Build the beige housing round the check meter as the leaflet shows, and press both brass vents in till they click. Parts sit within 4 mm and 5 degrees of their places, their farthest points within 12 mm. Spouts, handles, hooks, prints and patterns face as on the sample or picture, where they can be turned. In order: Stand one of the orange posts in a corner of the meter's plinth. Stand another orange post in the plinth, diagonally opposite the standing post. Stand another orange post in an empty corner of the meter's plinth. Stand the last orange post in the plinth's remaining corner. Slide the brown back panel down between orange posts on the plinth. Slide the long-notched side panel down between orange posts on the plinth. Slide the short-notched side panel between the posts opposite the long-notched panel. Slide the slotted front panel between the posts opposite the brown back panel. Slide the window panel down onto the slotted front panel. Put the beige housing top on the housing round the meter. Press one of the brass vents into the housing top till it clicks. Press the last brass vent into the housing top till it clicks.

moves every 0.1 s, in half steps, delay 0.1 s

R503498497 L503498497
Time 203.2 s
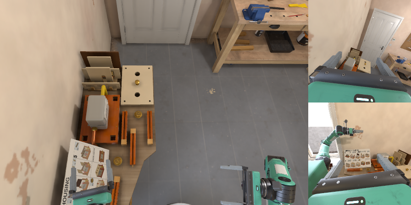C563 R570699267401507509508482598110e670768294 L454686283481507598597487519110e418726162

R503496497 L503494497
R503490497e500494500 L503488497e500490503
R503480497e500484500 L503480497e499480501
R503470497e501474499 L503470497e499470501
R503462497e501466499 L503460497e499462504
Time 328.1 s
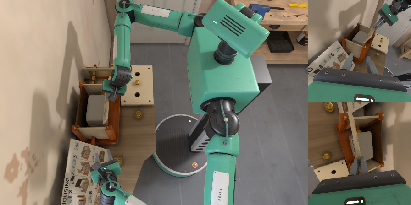C563 R451743377460591494409459497007e475686474 L454729303471553580594499534040e553684220

R521520499
R518516502
R514512503
R511510503
R508506500500500497500
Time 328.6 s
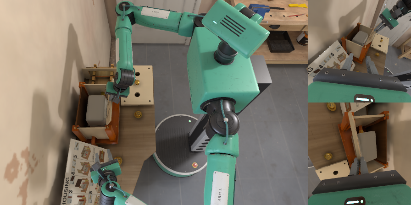C563 R455748377460591494409459497007e475689473 L454729303471553580594499534040e553684220

R507504499500500494500
R504502499500500492500
R501500499499500487500
R493498501500500480500
R489498503500500472500e499496496
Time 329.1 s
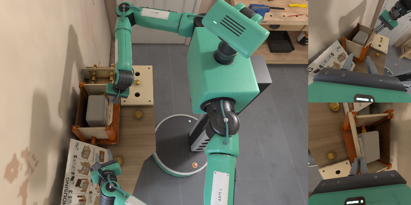C563 R456749376466594494406465497007e475690473 L454729303471553580594499534040e553684220

R486500503499500467500
R484502501499500470500
R486506503499500473500
R489508503500500477500
R491510503502500484500
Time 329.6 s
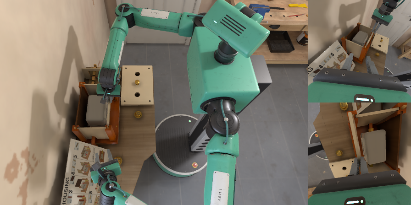C563 R452750376492599494400492497007e474691471 L454729303471553580594499534040e553683220

R494512503500500492500
R499508504500500497500
hold
hold
R501498501
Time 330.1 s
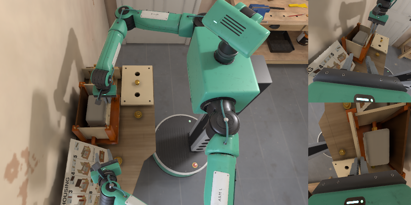C563 R451753376500600494400500497007e474693470 L454729303471553580594499534040e553683220

R501502501501500501508
R501518501
R503536503
R503556503
R504568501
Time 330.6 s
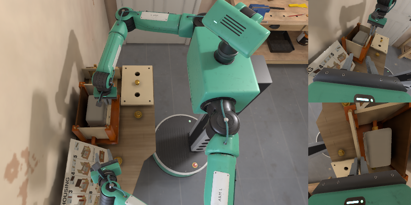C563 R451758376500600495400500497007e474695469 L454729303471553580594499534040e553683220

R504578501
R504580501
R503582503
R503576503499500504500
R503560503498500510500
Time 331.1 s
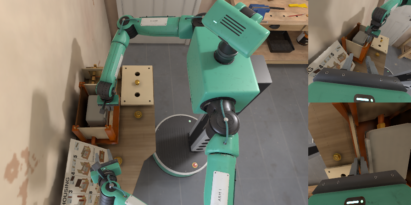C563 R451780376500600495400500497007e476706467 L454729303471553580594499534040e553683220

R503544503498500516500
R501530501498500521508
R501524501500500525500
R500522500500500525508
R500520500500500525500
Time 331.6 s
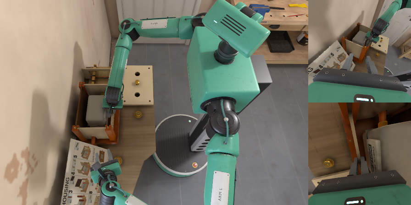C563 R451790376483598494401483497009e478711468 L455729303471553580594499534040e553683220

R501518501498500524508
R501518501497500523500
R501518501498500518508
R501516501500500514513
hold
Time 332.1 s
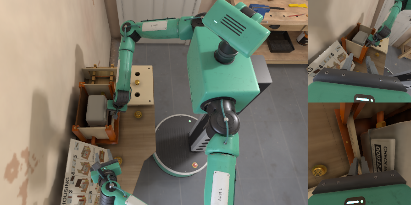C563 R451795376465593494407465498022e479715468 L455729303471553580594499534040e553683220

R501502501500500503500
hold
hold
R501498504
hold
hold
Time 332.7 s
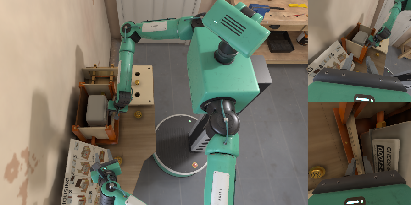C563 R451796376463593494407463498024e480716468 L455729303471553580594499534040e553683220

hold
R508480506
R515462510497500500500e496478513
R524456519494506500500
R531462529493512499508
R536480543492522500500
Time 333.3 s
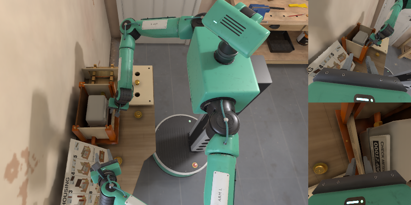C563 R453790378463592493407462500024e480713471 L454729303471553580594499534040e553683220

R538496553487530501500
R539508560484534501500
R538510561483534503500
R536508560486534503500
R535504564486534503500
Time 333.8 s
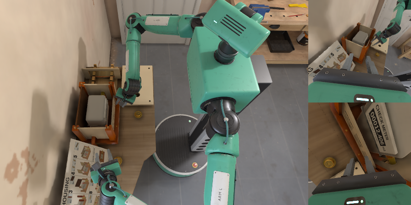C563 R462789391460591492411464528032e487717486 L454729303471553580594499534040e553683220

R529494567486534503500e543506564
R523488572486534503500e545496566
R513480577487534504500
R502476579487534504500
R485478576487532504500
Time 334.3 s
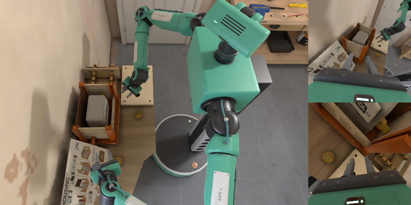C563 R469787409455589494426467559032e500718503 L454729303471553580594499534040e553683220

R467482572484532504500
R447488569484534504500
R433492569484534504500e527478533
R424494566483532505500e521478527
R423494564482532504500
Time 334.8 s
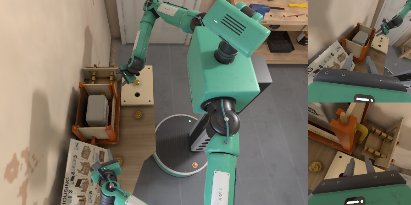C563 R458783428451587496449475582032e511714516 L455729303471553580594499534040e553684220

R424494563482532504500
R426494564482532504500
R424494566483532505500
R424494563483530505500
R432494556483528505500e500494503
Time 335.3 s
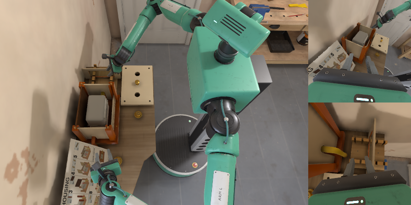C563 R437782444447585497476489597032e516711521 L455729303471553580594499534040e553684220

R440494550484524504500
R457496539489518503500
R473498527491512503500
R487498513
hold
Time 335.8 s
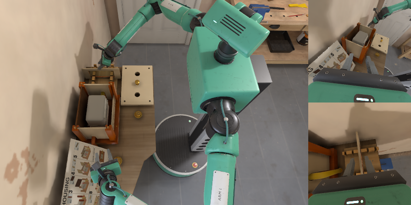C563 R423782456444583497496501600032e516710522 L454729303471553580594499534040e553684220

hold
R503498500
R503498500500502500500
hold
R500508500
R494526500
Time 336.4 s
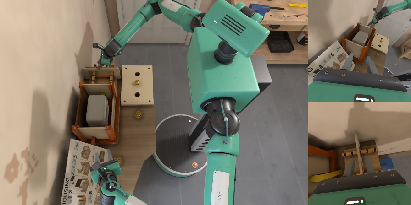C563 R422782456443582497497501600032e516710522 L454729303471553580594499534040e553684220

R490540498
R492544497500500503500
R496542499
R499536499
R500524500
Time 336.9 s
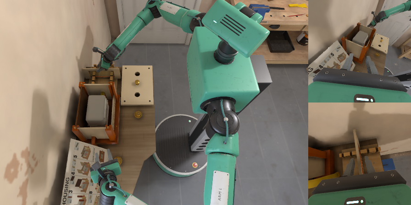C563 R420791456443582498497501600032e515715519 L454729303471553580594499534040e553684220

hold
hold
hold
R501498501500500500468
hold
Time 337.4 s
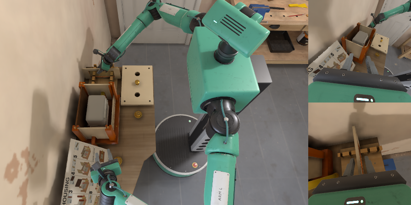C563 R420795456443582498497501600032e514717518 L455729303471553580594499534040e553684220

hold
hold
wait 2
R504476501e496484504
R507454501
R507430501
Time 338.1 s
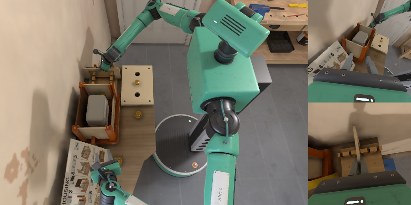C563 R420793456443582498497501600007e514716518 L454729303471553580594499534040e553684220

R508420500
R507414501
R508414500500496497500
R510416490501490493500e491456508
R512414480503482489500
